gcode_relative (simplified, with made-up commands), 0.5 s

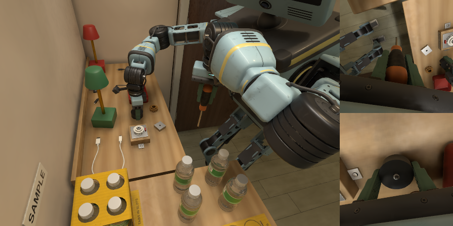R 532 -168 16, 0 0 -100, -9 -100 0, 58. L 343 79 252, 0 0 -100, 83 -55 0, 29. Base. Camera 651 497 631, -30 -68 -67, -94 34 7

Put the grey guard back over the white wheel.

T1 G91 G1 X1.1 Y8.9 Z30.6 A0.0 B0.0 C0.0 S51.5
T2 G91 G1 X0.0 Y0.0 Z0.0 A0.0 B0.0 C0.0 S0.0
